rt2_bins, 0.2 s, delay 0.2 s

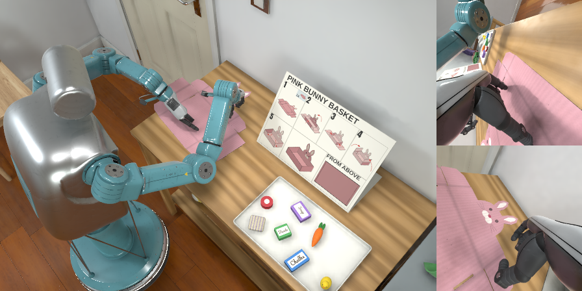R 666 -103 36, -12 -5 -99, 90 42 -13, 29, tips 16 16 107, 16 77 108, 6 44 75. L 505 -5 16, 40 0 -91, 0 100 0, 72, tips 15 12 123, 16 -106 124, 6 -44 74. Base. Camera 109 -930 1268, 27 49 -83, 80 -59 -8

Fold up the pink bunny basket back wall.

0 128 128 128 128 128 128 178 128 128 128 128 128 128 128 128 128 128 128 123 128 128 128 64 128 128 128 128 128 128 128 128 128 128 128 128
